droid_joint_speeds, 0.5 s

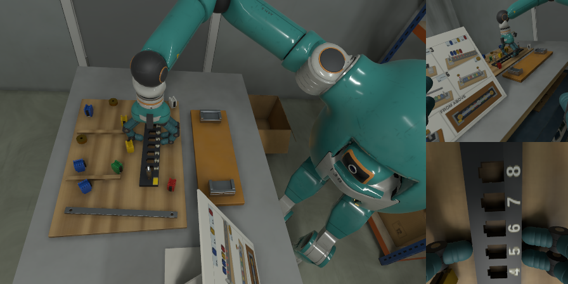R joints 94 107 -76 106 -78 77 63, 444 -461 858, 0 0 -100, -75 66 0, 44, tips 0 -31 129, 12 30 130, -12 30 130. L joints 47 50 22 123 -63 77 -132, 419 159 1069, 15 -97 -20, -96 -9 -28, 126, tips 0 75 145, 12 -74 147, -12 -74 147. Torso joints 379. Base. Camera 716 -93 1439, -53 -34 -78, -68 72 15

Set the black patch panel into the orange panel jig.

[0.02, -0.03, 0.02, -0.01, 0.00, 0.04, 0.03, 0.58, 0.000, -0.001, 0.002, 0.000, 0.003, 0.004, 0.000, 0.003, 0.004, 0.00, 0.00, 0.00, 0.00, 0.00, 0.00, 0.00, 0.00, 0.000, 0.000, 0.000, 0.000, 0.000, 0.000, 0.000, 0.000, 0.000, 0.000, 0.000, 0.000, 0.000]
